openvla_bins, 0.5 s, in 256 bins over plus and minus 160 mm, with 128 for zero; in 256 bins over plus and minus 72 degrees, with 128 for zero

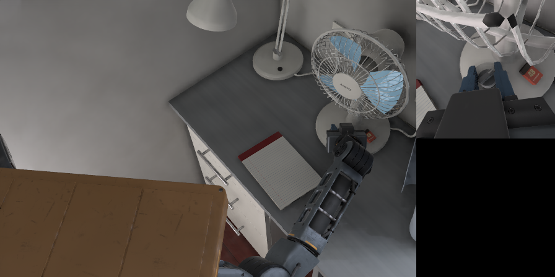R 375 -24 1209, 16 -33 93, 99 0 -17, 31. Camera 1092, -15 -55 -82

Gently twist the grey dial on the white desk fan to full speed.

128 127 128 128 147 160 76
